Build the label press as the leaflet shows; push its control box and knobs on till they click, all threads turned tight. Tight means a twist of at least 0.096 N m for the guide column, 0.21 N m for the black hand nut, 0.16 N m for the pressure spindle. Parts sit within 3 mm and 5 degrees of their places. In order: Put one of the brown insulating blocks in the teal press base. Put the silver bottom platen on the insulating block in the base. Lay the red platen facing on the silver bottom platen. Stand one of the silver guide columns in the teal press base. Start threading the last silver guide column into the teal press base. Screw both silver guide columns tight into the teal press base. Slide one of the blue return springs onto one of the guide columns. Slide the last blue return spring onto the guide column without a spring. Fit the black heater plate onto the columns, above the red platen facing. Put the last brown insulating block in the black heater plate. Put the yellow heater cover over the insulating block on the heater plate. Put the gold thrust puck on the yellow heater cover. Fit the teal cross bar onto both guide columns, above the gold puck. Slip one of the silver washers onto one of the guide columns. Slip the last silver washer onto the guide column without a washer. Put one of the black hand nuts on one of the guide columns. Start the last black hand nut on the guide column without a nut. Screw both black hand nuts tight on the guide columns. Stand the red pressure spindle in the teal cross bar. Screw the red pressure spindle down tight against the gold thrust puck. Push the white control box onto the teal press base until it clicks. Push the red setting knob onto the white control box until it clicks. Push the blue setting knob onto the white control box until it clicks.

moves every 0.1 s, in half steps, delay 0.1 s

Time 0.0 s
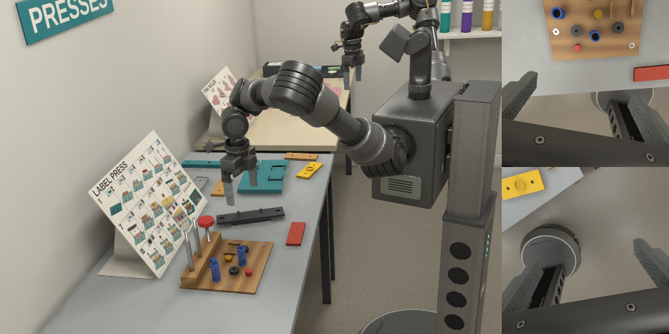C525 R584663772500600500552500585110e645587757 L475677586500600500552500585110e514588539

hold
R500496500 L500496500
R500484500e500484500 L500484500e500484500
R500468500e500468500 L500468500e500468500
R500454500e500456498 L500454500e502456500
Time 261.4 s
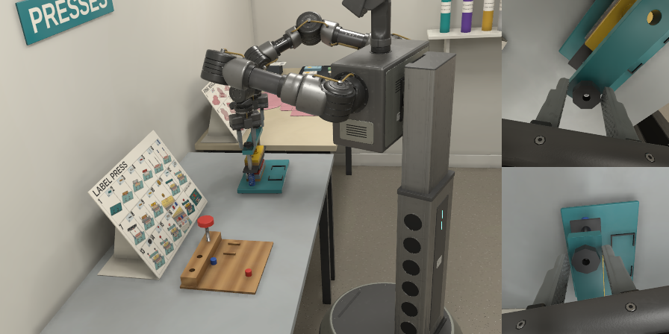C525 R485696768500600500600500506039e544602772 L476697719500600499593500538040e462605665

R502500500
L500500500
hold
hold
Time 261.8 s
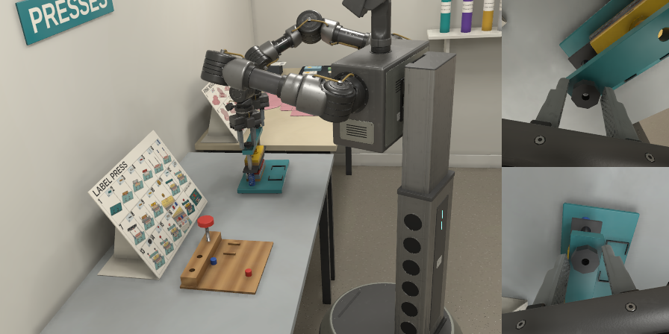C525 R485696768500600500598500519039e545601772 L476697719500600499587500549040e462605665

R500500500500502500485 L500500500500500500485
hold
R500500500500502500500 L500500500500502500500
R500500500500504500500 L500500500500506500500
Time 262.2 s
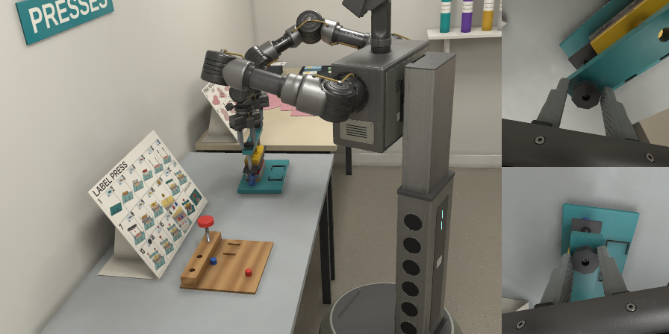C525 R485696768500600500598500518029e545602772 L476697719500600499587500549031e462605665

R500500500500520500500 L500500500500520500500
R500500500500540500495 L500500500500540500500
R500500498500574500500 L500500500500574500495e506484503
R500500498500604500500 L500500500500604500500
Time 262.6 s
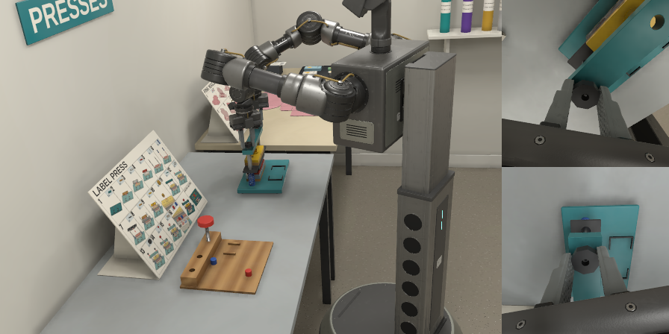C525 R485696768500600500600500497029e545603773 L476697719500600499595500530029e463604665

R500500498500620500500 L500500500500620500500
R498500498500622500500 L498500498500622500500e510478505
R498500498500624500500 L498500498500624500500
R498500500500624500500e501514506 L498500500500624500500
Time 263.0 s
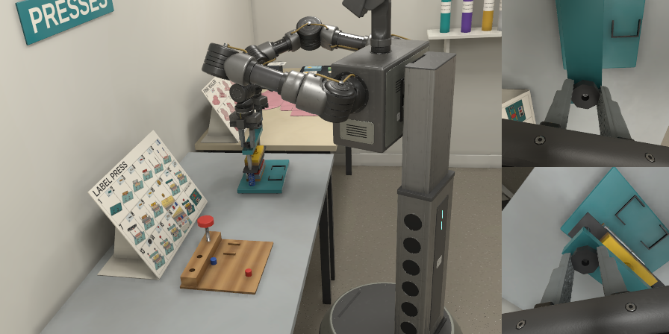C525 R485696768500600501563500422028e544608775 L476697719500600500585500447029e464600666

R498500500500622500500e502502502 L498500500500622500500
R498500498500622500500e500502500 L498500500500624500500
R498500500500622500500e502502502 L498500500500622500500
R498500500500624502500e502496502 L498500500500622500500
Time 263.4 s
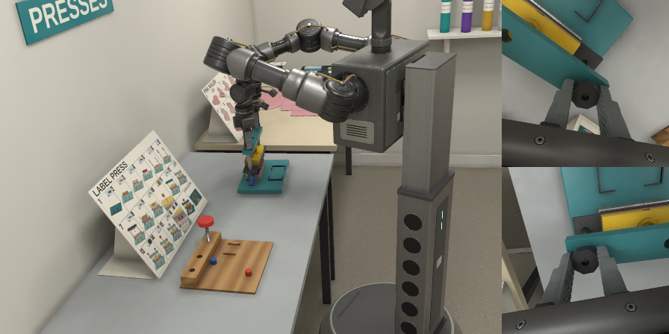C525 R485696768501600500480500402028e544610775 L476697719500600500513500401029e466596667

R498500500500624500500 L498500500500624502500e504494502
R498500500500622500500e500506502 L498500500500624502500
R498500500500622502500e502496502 L498500500500622500500e496506498
R498500500500622502500e502494502 L498500500500622500500
